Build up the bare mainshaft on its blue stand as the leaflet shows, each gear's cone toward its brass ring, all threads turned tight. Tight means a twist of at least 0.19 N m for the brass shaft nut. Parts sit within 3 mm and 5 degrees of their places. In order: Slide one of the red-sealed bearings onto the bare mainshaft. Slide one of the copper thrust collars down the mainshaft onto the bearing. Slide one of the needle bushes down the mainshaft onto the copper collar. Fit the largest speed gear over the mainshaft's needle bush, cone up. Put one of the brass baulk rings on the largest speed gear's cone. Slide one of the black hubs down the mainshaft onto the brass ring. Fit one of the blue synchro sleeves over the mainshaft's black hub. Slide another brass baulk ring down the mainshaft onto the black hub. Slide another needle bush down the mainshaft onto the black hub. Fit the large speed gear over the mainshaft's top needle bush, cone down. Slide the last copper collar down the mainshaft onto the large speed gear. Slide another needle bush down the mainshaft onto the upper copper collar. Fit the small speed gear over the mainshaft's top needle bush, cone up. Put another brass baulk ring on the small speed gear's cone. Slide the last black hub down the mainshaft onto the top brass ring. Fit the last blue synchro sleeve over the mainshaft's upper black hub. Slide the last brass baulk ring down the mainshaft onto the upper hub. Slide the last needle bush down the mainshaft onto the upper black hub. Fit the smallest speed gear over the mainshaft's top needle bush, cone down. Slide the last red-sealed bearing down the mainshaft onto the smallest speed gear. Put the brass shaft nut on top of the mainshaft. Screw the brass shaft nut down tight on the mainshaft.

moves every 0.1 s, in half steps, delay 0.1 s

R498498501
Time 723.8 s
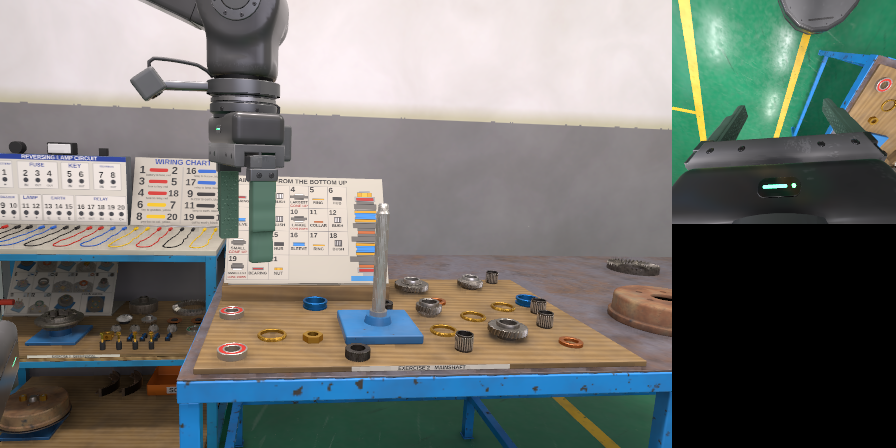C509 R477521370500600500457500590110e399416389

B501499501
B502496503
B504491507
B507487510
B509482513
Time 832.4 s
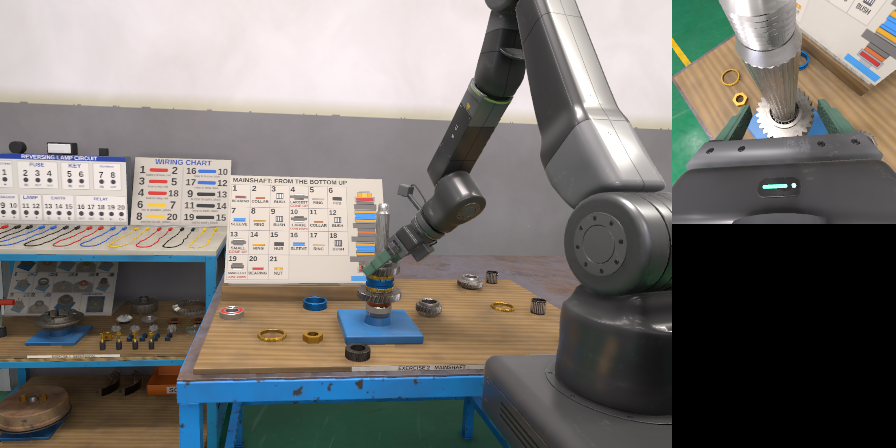C509 R525558501439570538552500585095e571430444

R562510467502500499464
R587512455
R596516450
R602518449
R602520449
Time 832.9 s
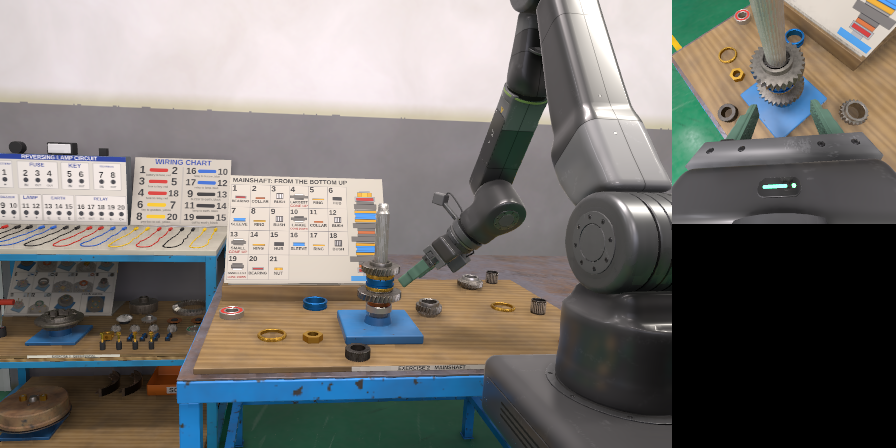C509 R544562491439570538552499585064e581429446

R602520449
R603522451
R605524459
R607528471
R606530497
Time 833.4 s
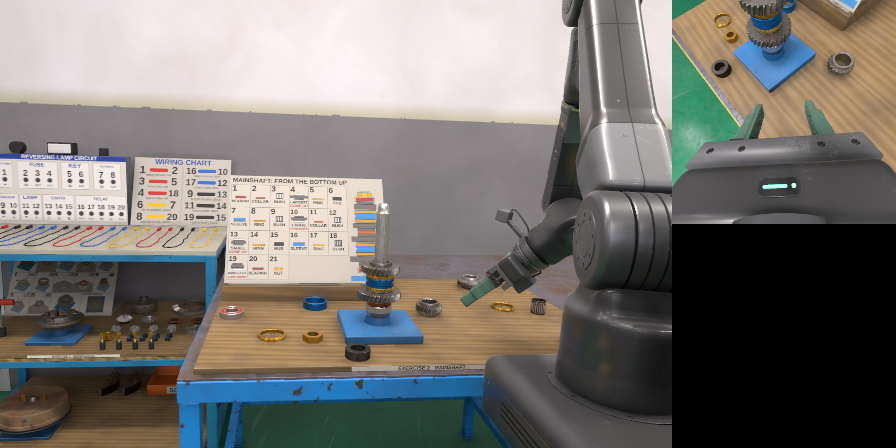C509 R574568479439569538552499585059e607433450

R604528523
R606524531
R610522527
R613520520
R612518517
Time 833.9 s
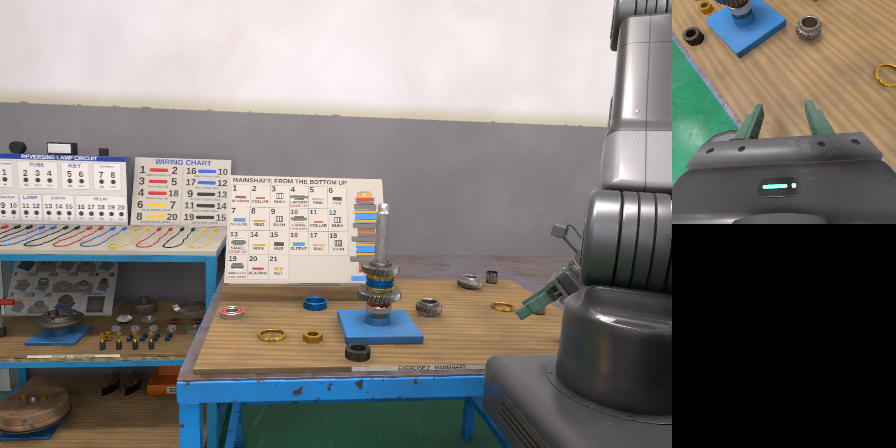C509 R603575485439569538552499585059e626441452

R605514514
R594512510
R577510508
R557508508
R530504504
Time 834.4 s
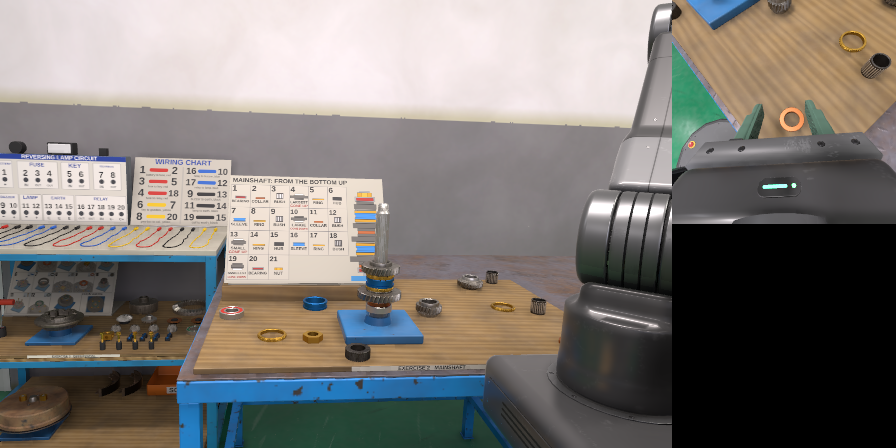C509 R625578487439569538552499585059e637446450

R509500500500500500500
hold
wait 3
R496498500
hold
hold
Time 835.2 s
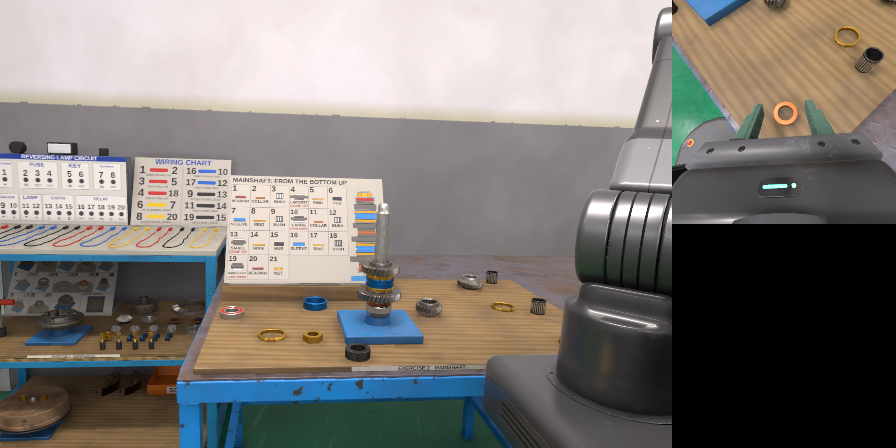C509 R627578488439569538552500585059e639448450

R497500499
hold
hold
R492518502
R485538506
R486548508
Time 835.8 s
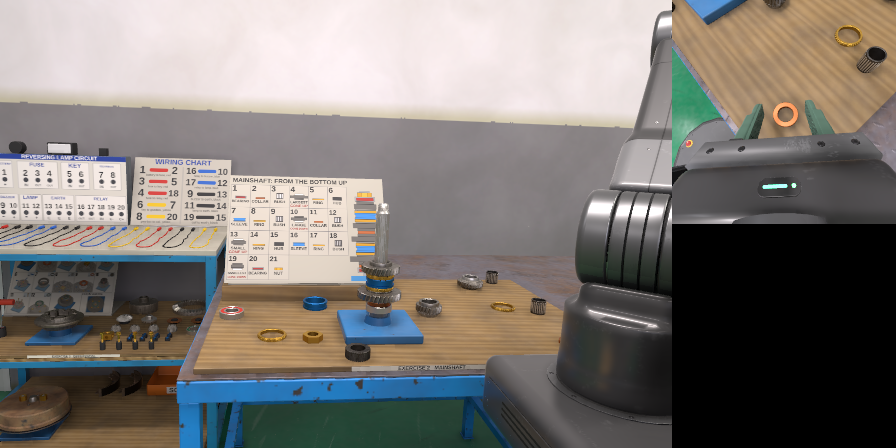C509 R626581489439569538552500585059e640449451

R491544505
R494534501
R497520499
R499508498
R499502498
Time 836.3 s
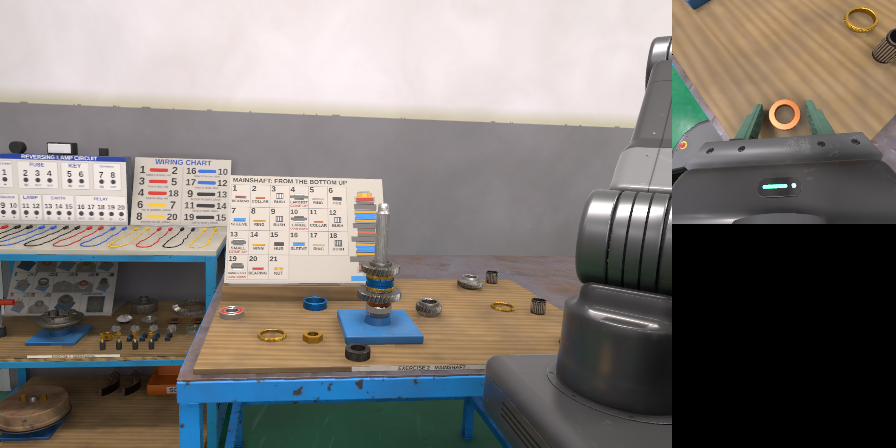C509 R625590490439569538552500585059e643457457

hold
R499498498500500500475
R499498498
hold
hold
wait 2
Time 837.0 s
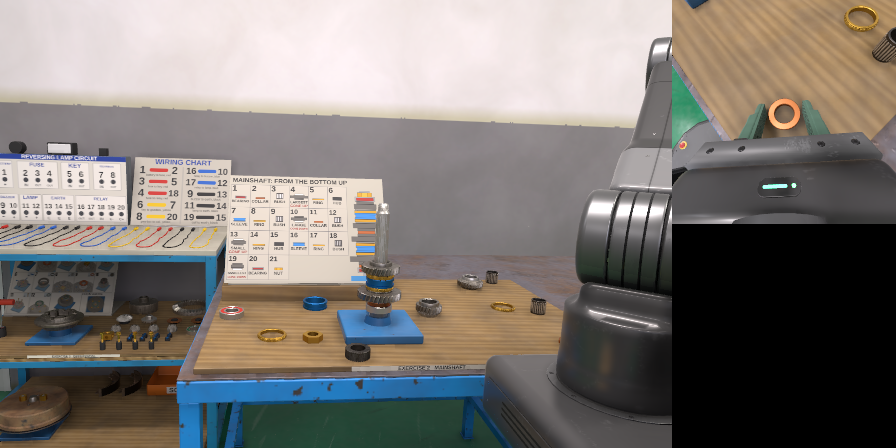C509 R625590490439569538552500585046e643458457

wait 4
R490472499
R478444501
R456424503
R437420505
R424420507
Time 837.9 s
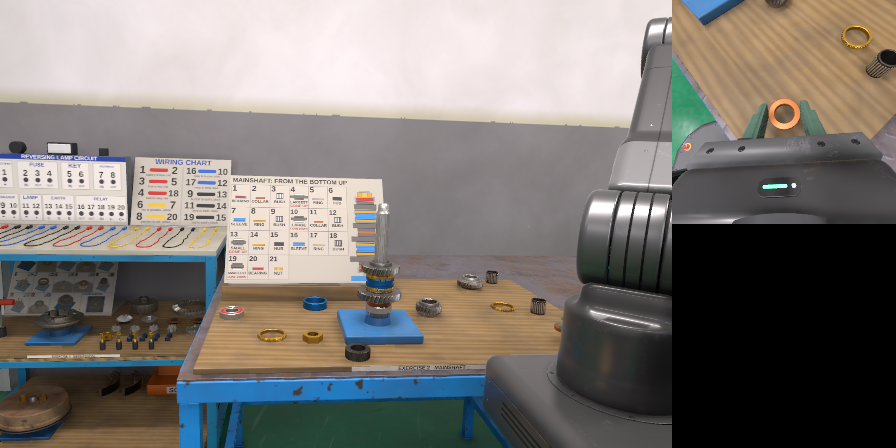C509 R618579491439570538552500585045e632445452

R420422507
R417422506
R415424507500500500500
R413426508
R413428508
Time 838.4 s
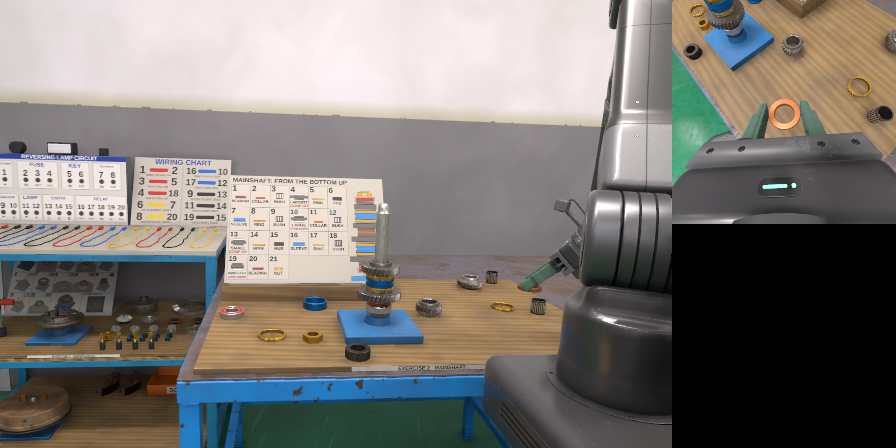C509 R599561493439570538552499585045e615431444

R413428508
R413428506
R413428506
R413428508
R412430509
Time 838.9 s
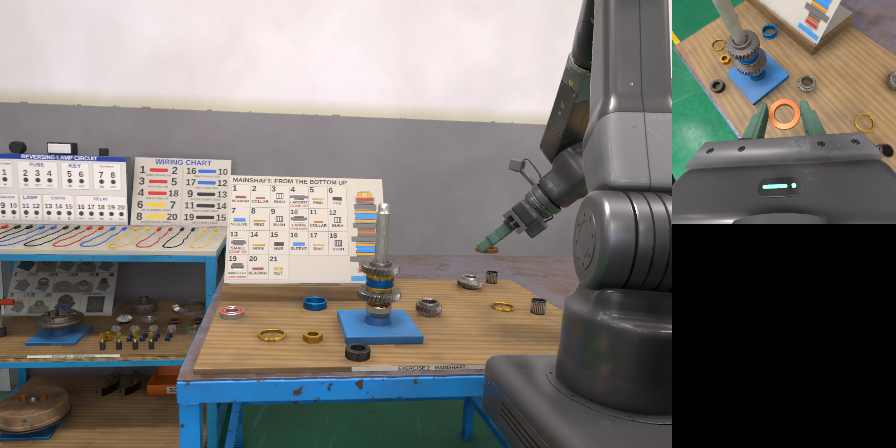C509 R574540495439570538552500585045e593418424

R412432509
R409434508
R407438509
R405444510
R403452509
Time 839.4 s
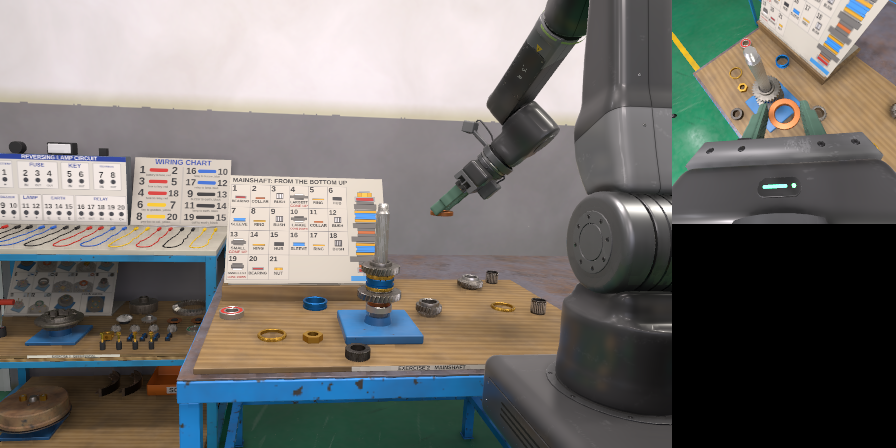C509 R552524498439570538552500585045e586414411

R405470509
R411486507
R427502508
R448510505
R474508503
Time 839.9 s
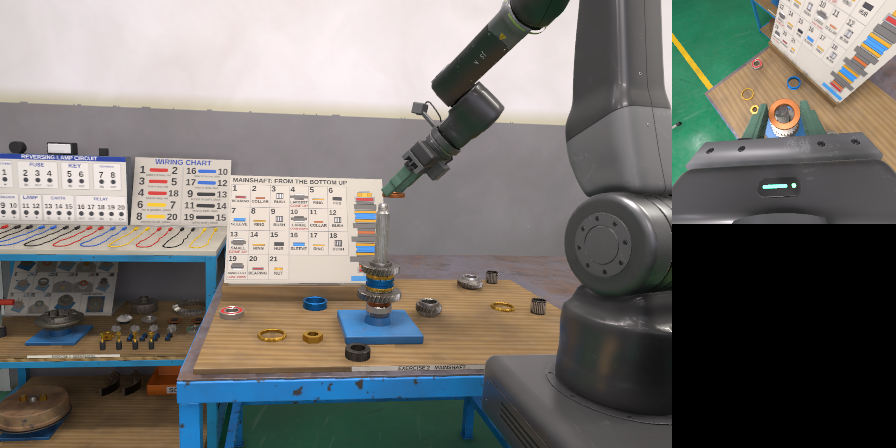C509 R526518501439570538552500585045e579415411

R493502499
R501498497
hold
R502502499
R504516498
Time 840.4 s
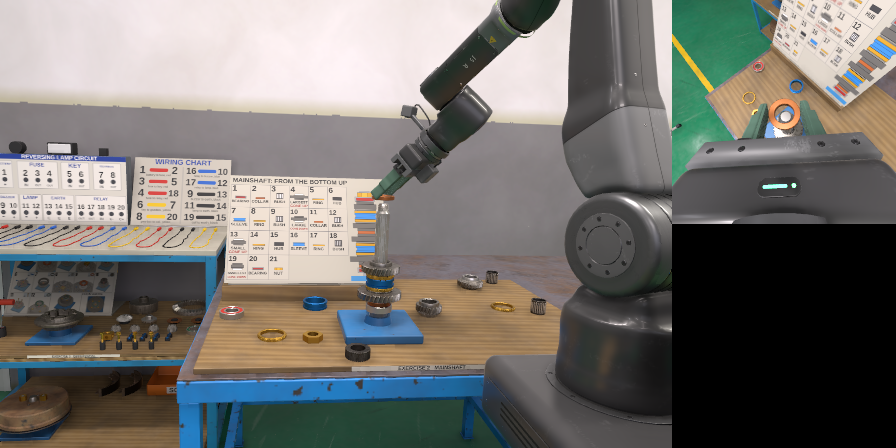C509 R524519501439570538552500585045e578415412

R504532498
R504542498
R502548499
R502560499
R501574497
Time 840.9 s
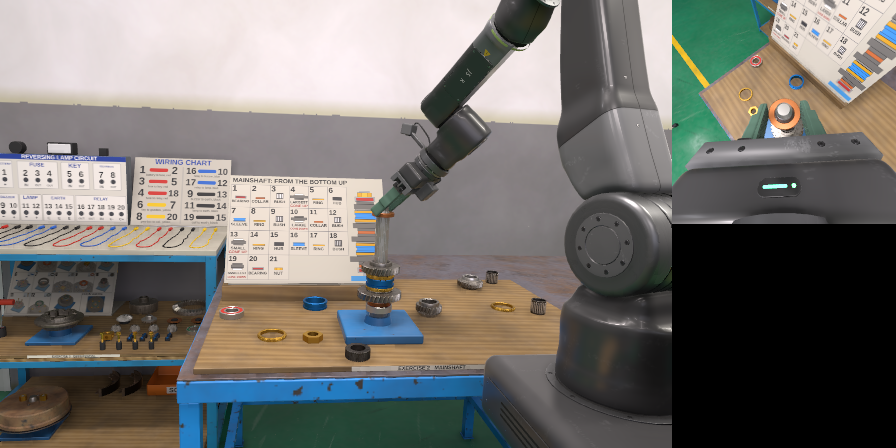C509 R524529501439570538552500585045e576417418

R502580499
R502578499
R501566497
R503548496
R503528496
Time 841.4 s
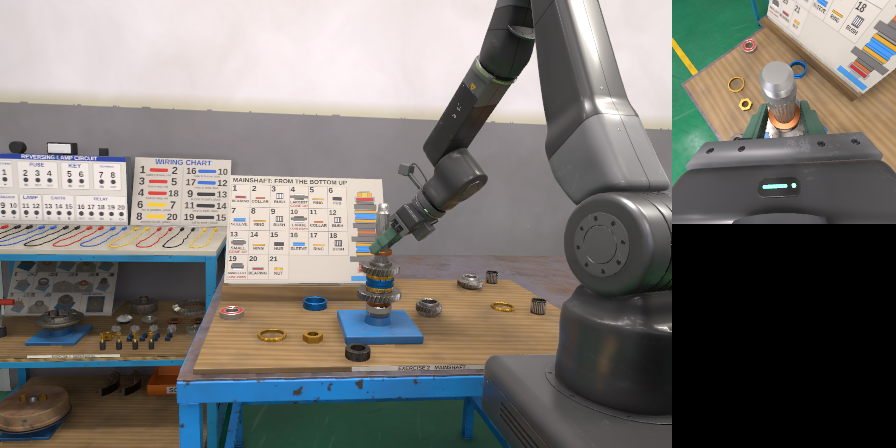C509 R525550501439570538552500585045e572425436

R501514497
R501504497
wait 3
R502500499500500500515
hold
hold
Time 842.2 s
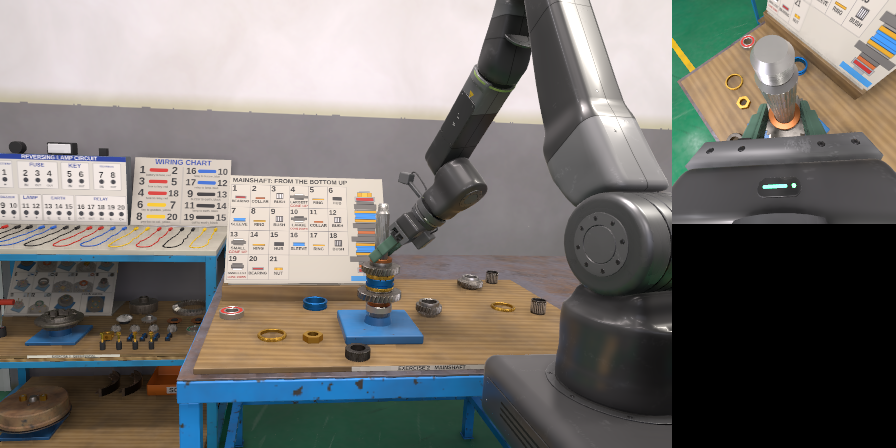C509 R525552501439570538552500585045e571426438

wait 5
R503498496
hold
hold
hold
R527492492
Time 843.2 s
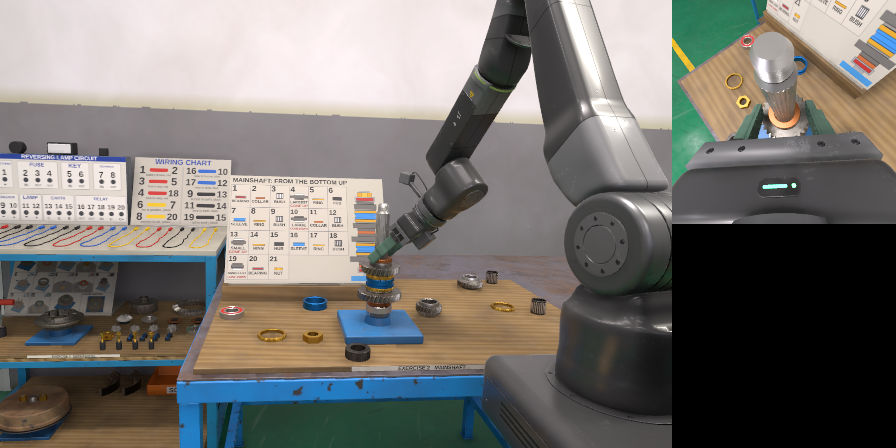C509 R525552501439570538552500585060e571426438

R557486487500500500489
R585490497
R597504511
R604516523
R603522531
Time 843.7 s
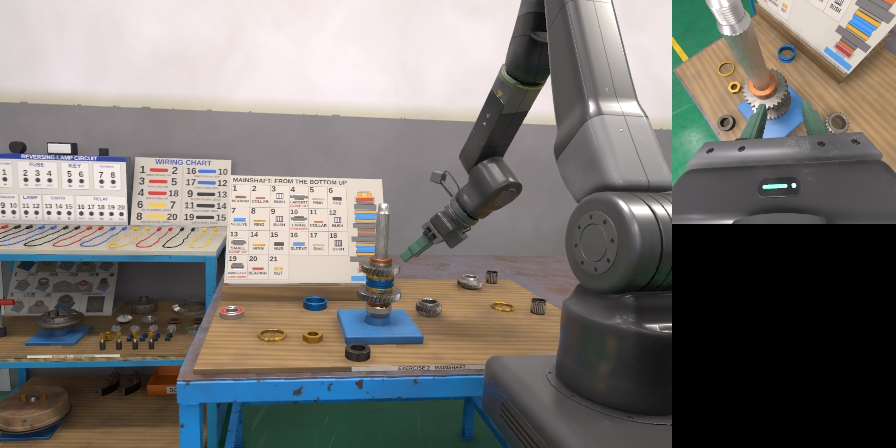C509 R546552502439570538552500585049e583426440

R601526536
R601528539
R600528541500500500500
R598528542
R595530542
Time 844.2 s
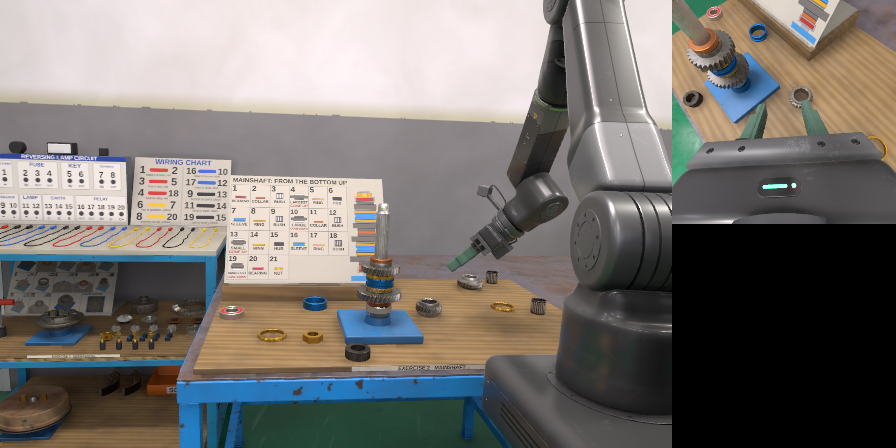C509 R573560513438569537552500585049e598433452

R595530542
R597530541
R598528542
R598528542
R597528541
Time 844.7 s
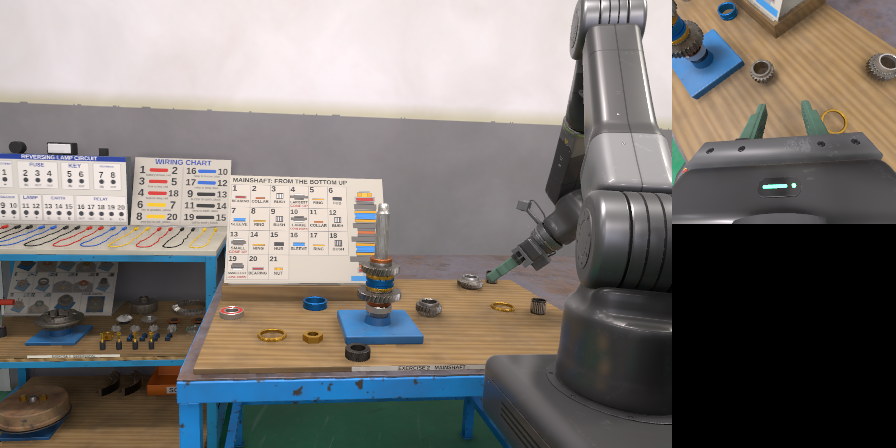C509 R599568525438569537552500586049e613445461

R598530538
R598530538
R590528536
R580524530
R563522520
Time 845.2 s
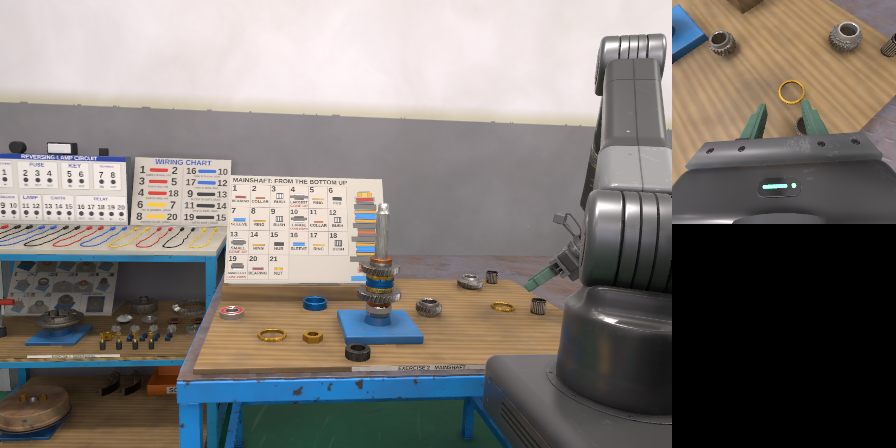C509 R624576534438570537552500585049e628458467

R546518514
R524510507
R505502502
hold
hold
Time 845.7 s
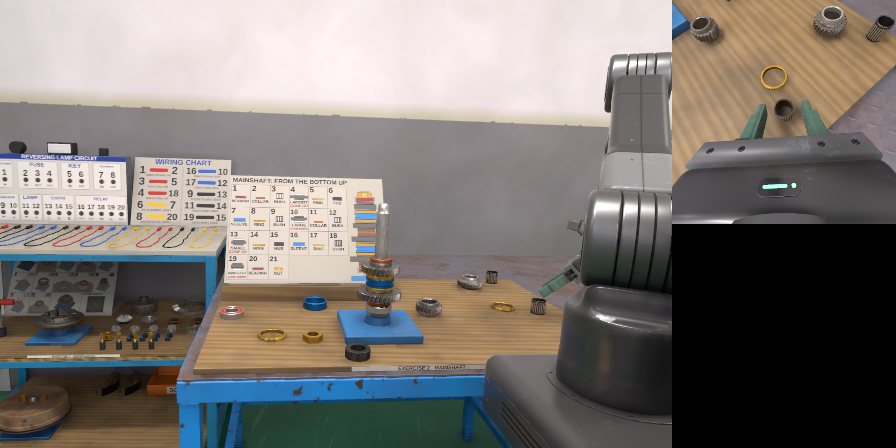C509 R631578537439570537552500585049e632463469

hold
hold
R497498499
R496498500
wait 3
R491510500
R484524504
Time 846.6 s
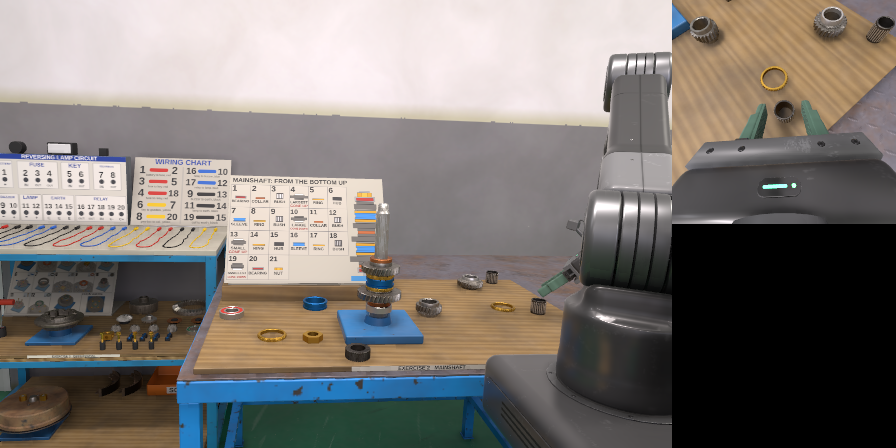C509 R630579537439570538552500585049e631463469

R485534506
R490532503
R496522500
R497514499
R499506498
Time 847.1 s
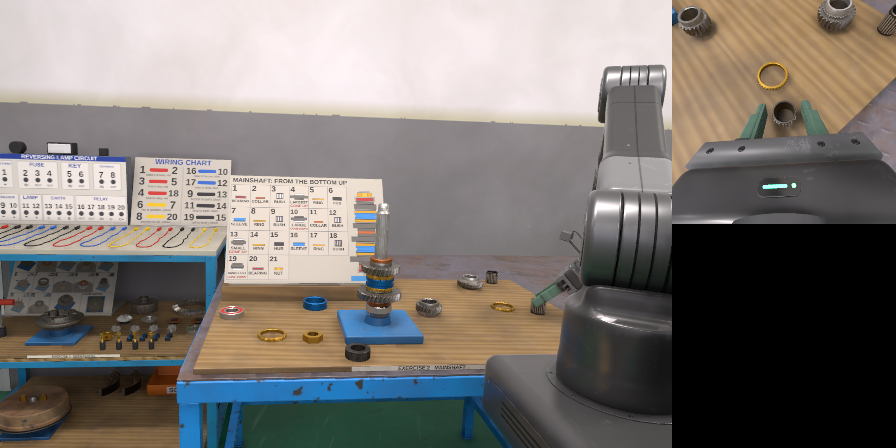C509 R628586538439570537552500585049e631468472

hold
R499498498500500500474
R499498498
hold
hold
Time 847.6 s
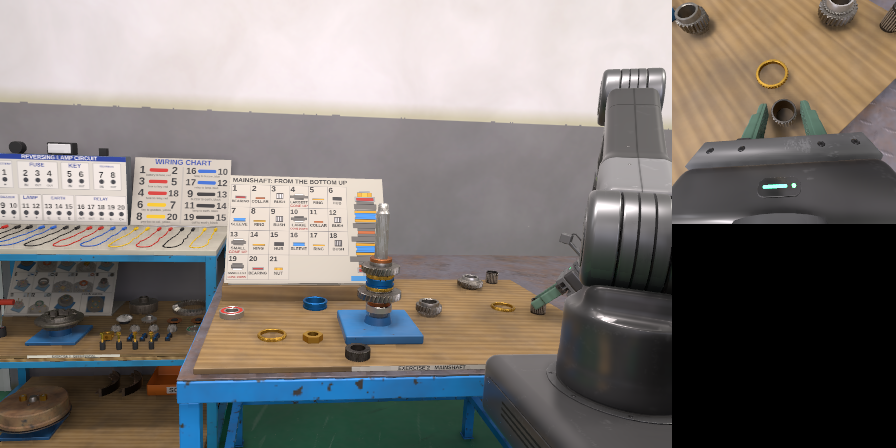C509 R628587538439570537552500585036e631469472

hold
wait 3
R488470495
R475442488
R453422480
R434420474
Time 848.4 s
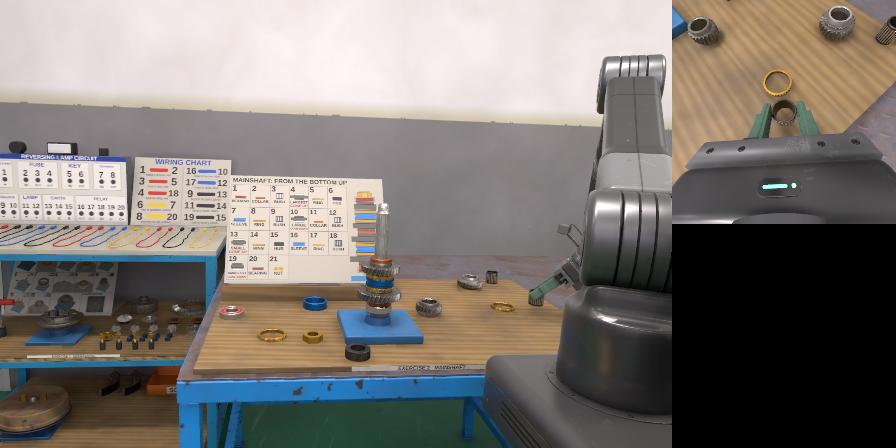C509 R624579537439570538552500585035e629463470

R420420470
R415424469
R412428468
R411432466
R410432464
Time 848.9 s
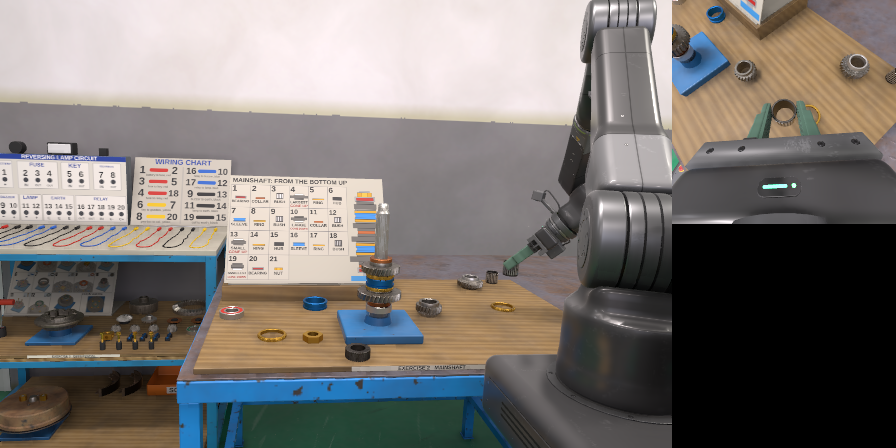C509 R603559529439570538552500585035e615444459

R408432465
R408434465
R408436465
R408436465
R408434464
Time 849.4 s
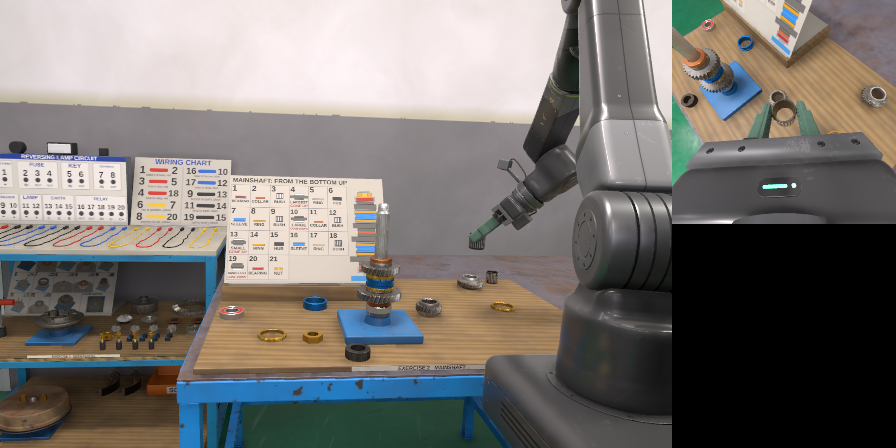C509 R579542521439570538552500585035e599428444

R408436464
R408436465
R407438466
R405440463
R405444463
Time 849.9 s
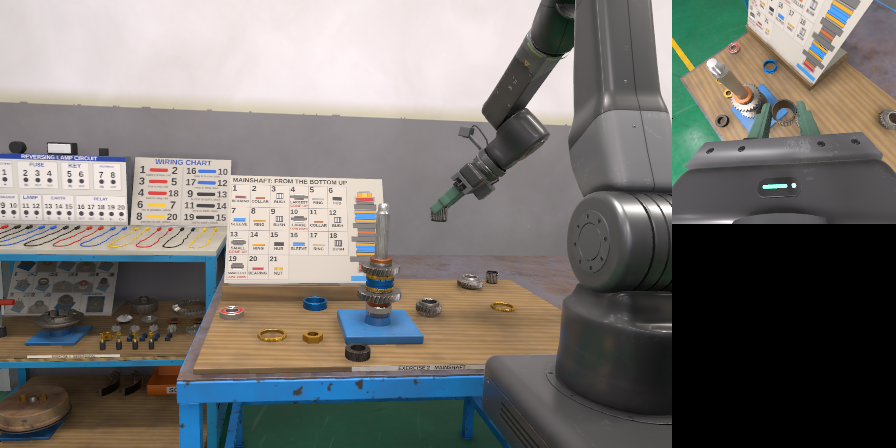C509 R551525511439570537552500585035e585417422

R405448463
R408458464
R414468467
R431484474
R448496480
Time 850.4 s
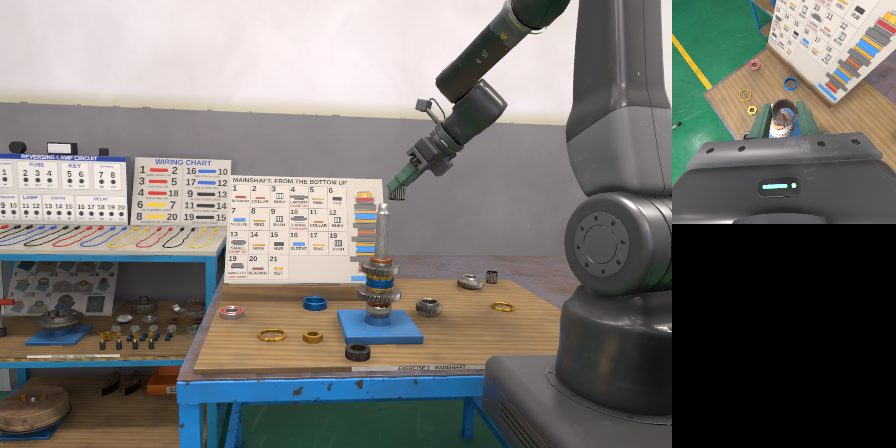C509 R528515502439570537552500585035e580414409

R471500488
hold
hold
hold
hold
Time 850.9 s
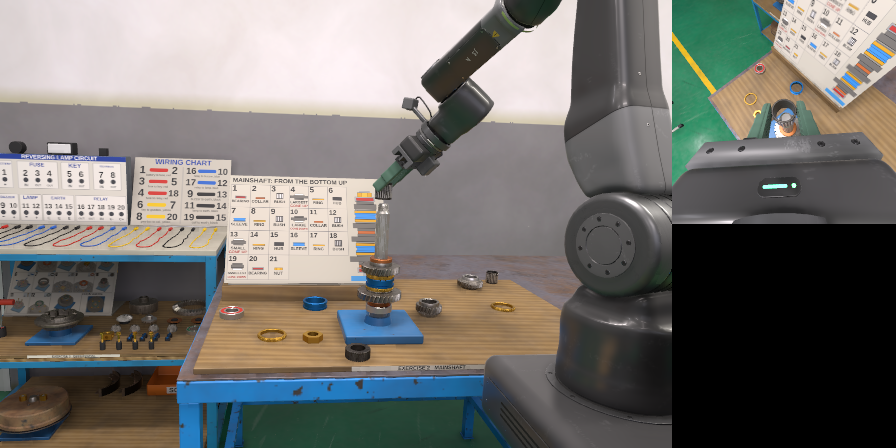C509 R524515501439570537552500585035e579414409

hold
R504500498
hold
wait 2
R502516499
R502534499
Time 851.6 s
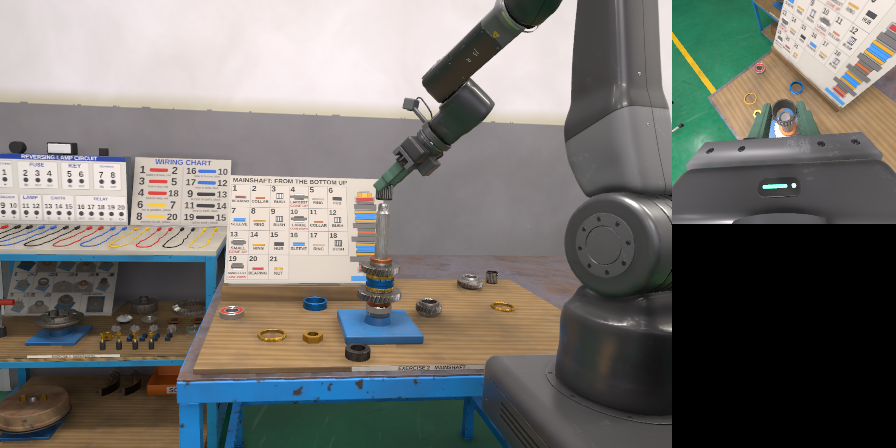C509 R525516501439570537552500585035e579414409

R502542499
R502544499
R501556497
R502570499
R502574499
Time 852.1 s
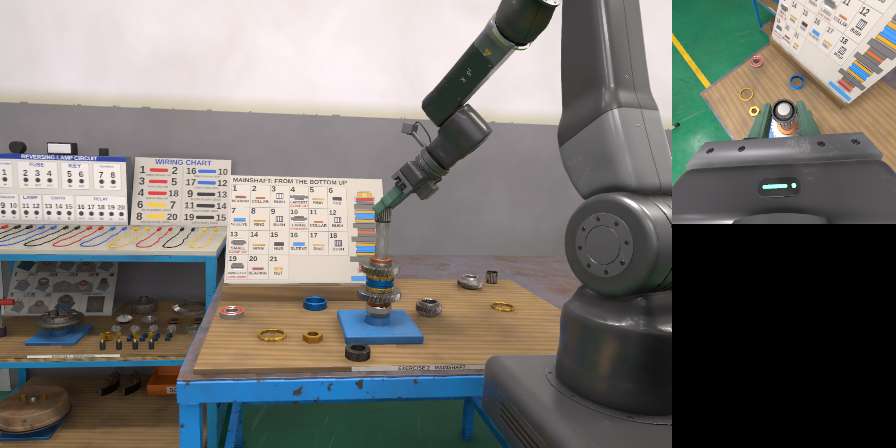C509 R525529501439570537552500585035e576417417

R502572499
R501560497
R503544496
R503526496
R502514499
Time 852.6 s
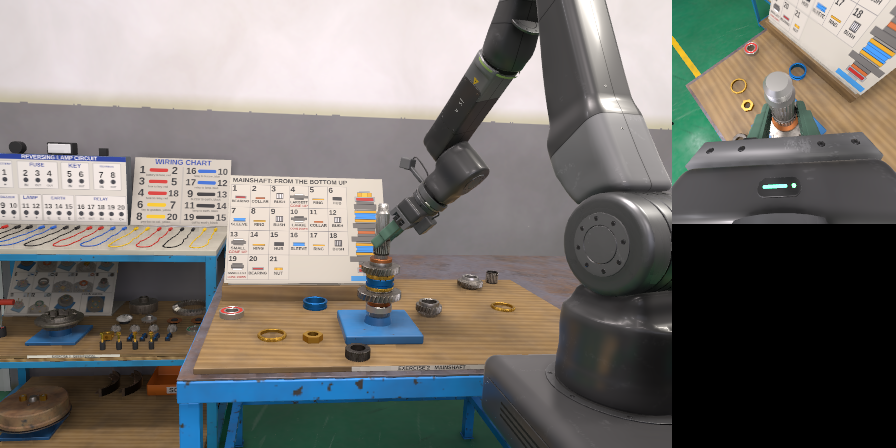C509 R525545501439570537552500585035e573422432

hold
hold
R501500497500500500514
hold
hold
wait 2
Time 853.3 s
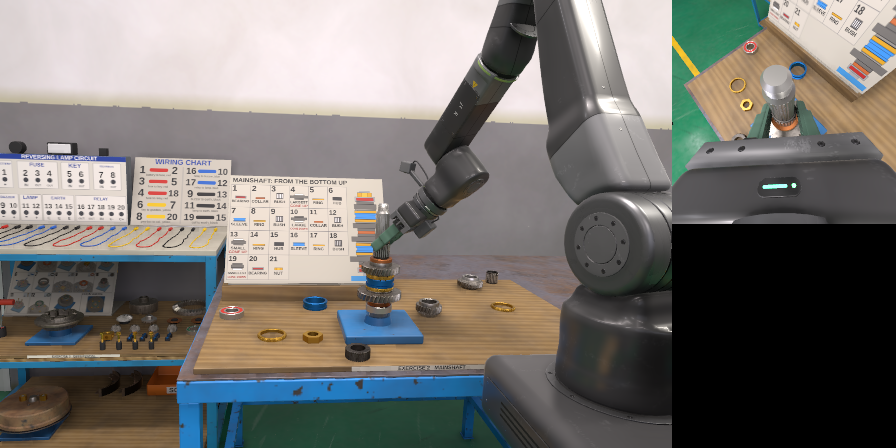C509 R525546501439569537552500585041e572423434

hold
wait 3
R526486486
R552474474500500500536
R578466471
R592468480
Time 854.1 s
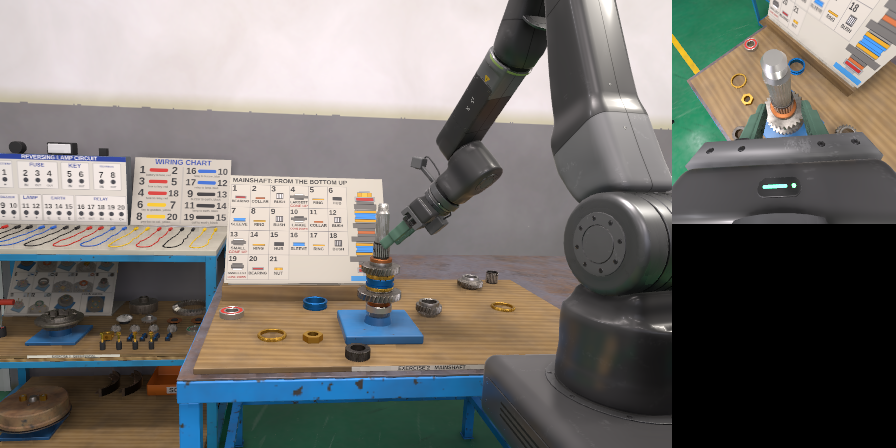C509 R534542497439570537552500585049e578420428

R599480503
R599494528
R589512554
R574524574
R560532586
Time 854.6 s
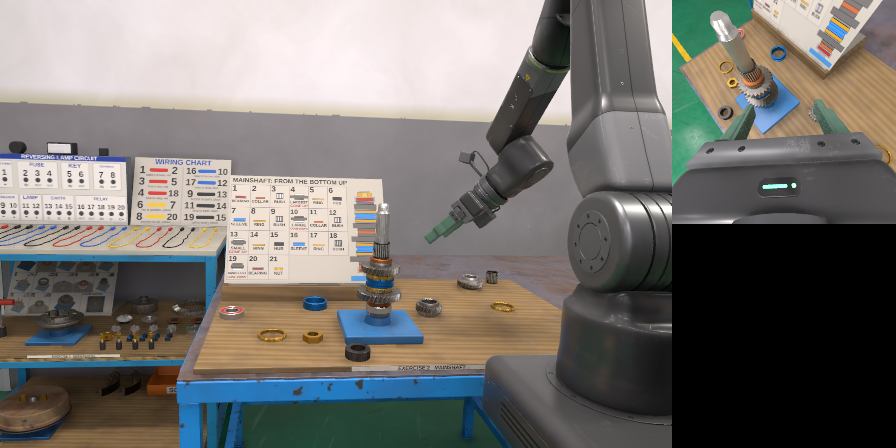C509 R556541504438569537552500585085e587420429

R552536588
R547538591
R545540592
R542540591502502499500
R540540590
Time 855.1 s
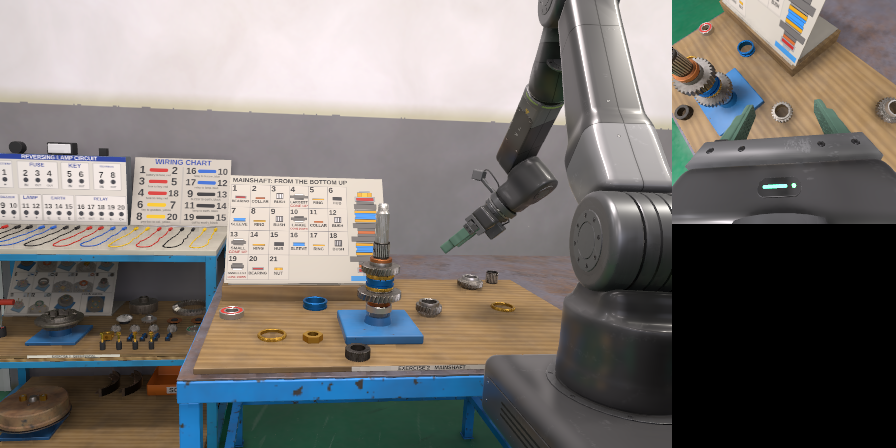C509 R570552528438570537552501586085e593432451

R539540593
R539540593
R541540592
R542538591
R545538592
